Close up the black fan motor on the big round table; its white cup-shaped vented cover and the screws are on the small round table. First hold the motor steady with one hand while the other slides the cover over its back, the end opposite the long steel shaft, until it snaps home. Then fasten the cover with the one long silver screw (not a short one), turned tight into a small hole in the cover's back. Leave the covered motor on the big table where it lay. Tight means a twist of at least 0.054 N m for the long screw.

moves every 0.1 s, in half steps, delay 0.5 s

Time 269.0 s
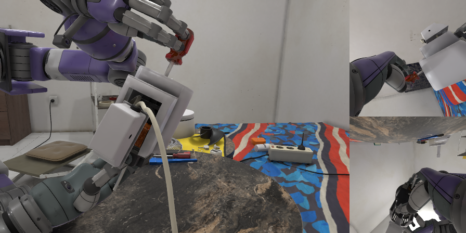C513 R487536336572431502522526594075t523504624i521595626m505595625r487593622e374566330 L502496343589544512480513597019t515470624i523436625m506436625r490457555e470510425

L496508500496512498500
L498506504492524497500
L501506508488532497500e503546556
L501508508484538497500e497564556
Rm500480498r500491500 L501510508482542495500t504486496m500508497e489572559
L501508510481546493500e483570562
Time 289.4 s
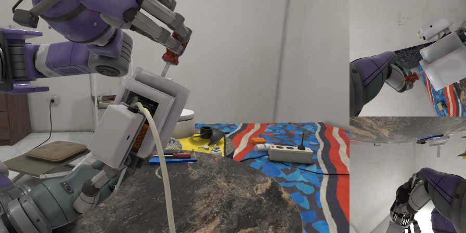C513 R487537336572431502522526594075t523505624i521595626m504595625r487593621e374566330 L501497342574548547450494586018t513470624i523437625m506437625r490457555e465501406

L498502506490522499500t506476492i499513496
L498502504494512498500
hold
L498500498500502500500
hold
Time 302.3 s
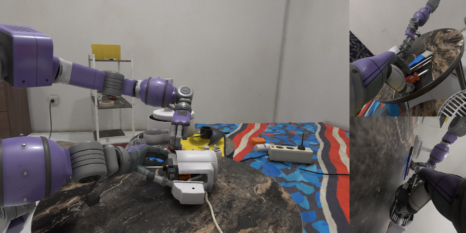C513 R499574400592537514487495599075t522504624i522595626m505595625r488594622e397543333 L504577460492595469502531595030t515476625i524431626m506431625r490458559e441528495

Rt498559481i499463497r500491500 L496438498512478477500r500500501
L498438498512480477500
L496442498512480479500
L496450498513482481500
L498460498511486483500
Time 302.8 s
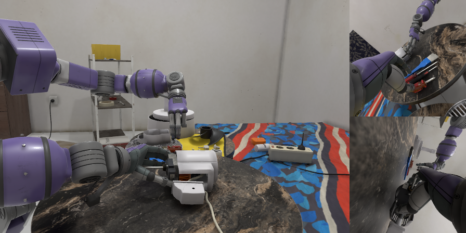C513 R500574400592537514487495599075t522504624i522595626m505594625r488594622e397543333 L503565460508597478494523597031t515476625i524430626m506431625r490460565e431528502

L498470498507490487500
L498484498
hold
hold
L500500500
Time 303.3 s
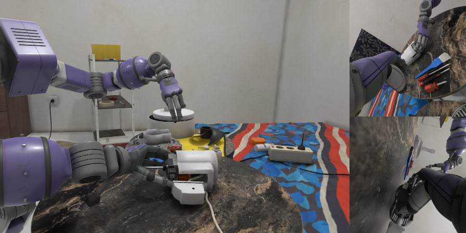C513 R500574400592537514487495599075t522504624i522595626m505594625r487594622e397543333 L503550460531595493480513597031t515476625i524430626m506431625r490460566e421531506

hold
R500500500
R500502500t498547490i499472499m499484499r501493500
R500502500t499516500i500490501m500495500r500498500
Rt500499500i500501500m500501500r500501500
Ri500502500r500502500
Rt499499500i500502500m500502500r500503500
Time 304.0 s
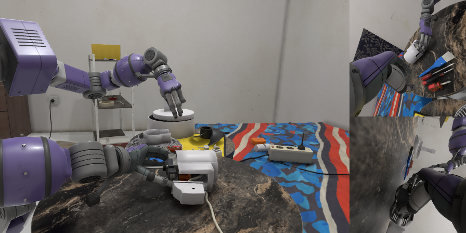C513 R500574400592537514487495599075t522504624i522595626m505594625r487594622e397543333 L503547460534594496477512597031t515476625i524430626m506431625r490460566e420531506

Rt499499499i500502500m500503500r500503500
Rt498497499i500505500m500506500r500507500
Rt494491499i500507499m500509500r500512500
Rt493485499r500513499
Rt494489499i500503499r500510499
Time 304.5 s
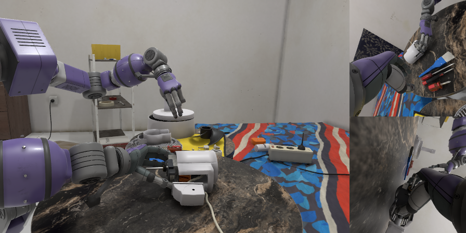C513 R500574400592537514487495599080t524501624i521597625m504596625r487595622e397544334 L503547460534594496477512597031t515476625i524430626m506431625r490460566e420531506

Rt494492498r500501500
Rt495497499
Rt496499499
Rt497501500r500499500
hold
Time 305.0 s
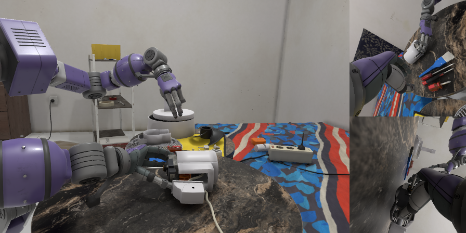C513 R500574400592537514487495599096t520493624i522605625m504605626r488606622e397544333 L503547460534594496477512597031t515476625i524430626m506431625r490460566e420531506

Rt500502501
Rt502503501
Rt502503501
R498500500t502503501
R490496499t502503501
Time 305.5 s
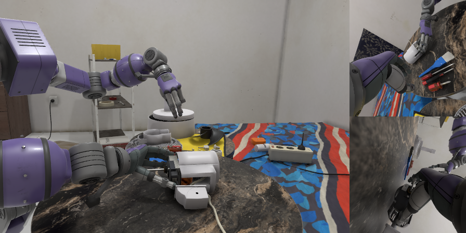C513 R500574400592537514487495599096t513485622i522606624m504606626r488607622e397544333 L503547460534594496477512597031t515476625i524430626m506431625r490460566e420531506

R478490498
R465478495t501500500
R455466494t500499500
R449450494500498500500
R447440494
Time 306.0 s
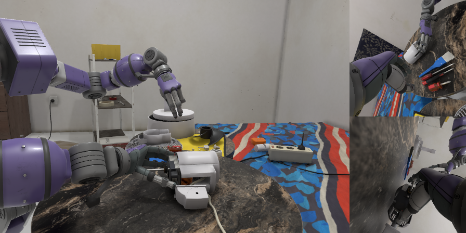C513 R499574400592537514487495599096t514487622i522606624m504606625r488607622e397544333 L503547460534594496477512597031t515476625i524430626m506431625r490460566e420531506

R449438492
R455444492500500502500
R463452493
R472464496
R486480499
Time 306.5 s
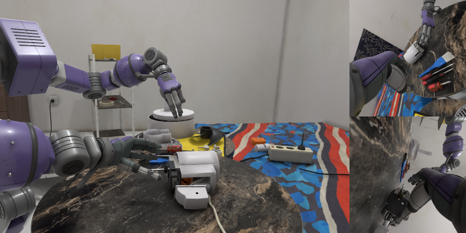C513 R490566399592536514487495599096t515487623i522606624m504606625r488607622e397526320 L503547460534594496477512597031t515476625i524430626m506431625r490460566e420531506

hold
hold
hold
R500500500
hold
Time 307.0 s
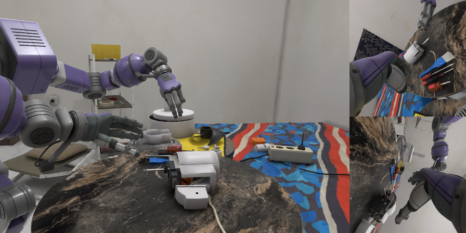C513 R478552397592537514487494599096t515488623i522606624m504606625r488607622e396499315 L503547460534594496477512597031t515476625i524430626m506431625r490460566e420531506

hold
hold
hold
hold
hold
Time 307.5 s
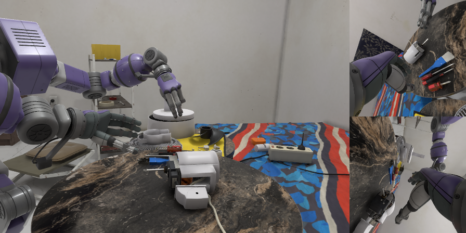C513 R478551397592537514487495599096t515488623i522606624m504606625r488607622e396498315 L503547460534594496477512597031t515476625i524430626m506431625r490460566e420531506

hold
hold
hold
hold
hold
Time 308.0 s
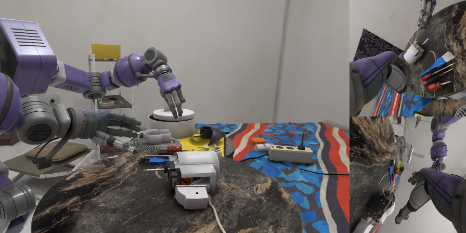C513 R478551397592537514487495599096t515488623i522606624m504606625r488607622e396498315 L503547460534594496477512597031t515476625i524430626m506431625r490460566e420531506

done
